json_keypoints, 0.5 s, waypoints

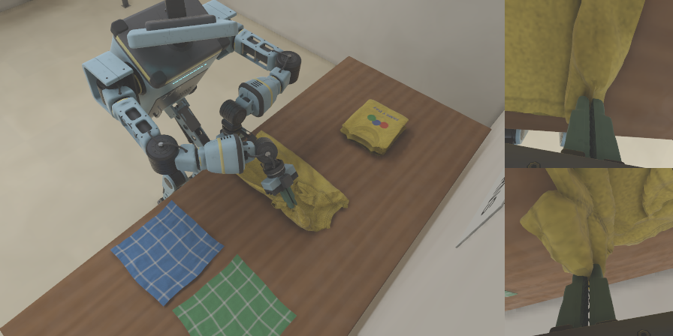R 752 -88 876, 65 -1 -76, 7 100 4, 4. L 436 -58 820, 5 -14 -99, -3 -99 14, 2. Base. Camera 1061 -679 1903, -39 47 -79, 74 67 4
{"right": {"points": [674.6, -86.2, 967.9, 751.4, -99.9, 875.9, 753.0, -76.1, 876.8]}, "left": {"points": [429.7, -40.8, 938.2, 435.6, -69.1, 821.2, 436.4, -46.9, 818.0]}, "base": [0.0, 0.0, 0.000]}

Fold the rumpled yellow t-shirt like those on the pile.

{"right": {"points": [678.4, -26.6, 949.1, 755.0, -40.6, 856.9, 756.7, -15.6, 857.9]}, "left": {"points": [431.6, -12.8, 931.3, 436.7, -39.8, 814.0, 437.3, -19.3, 811.2]}, "base": [0.1, 0.2, 0.000]}
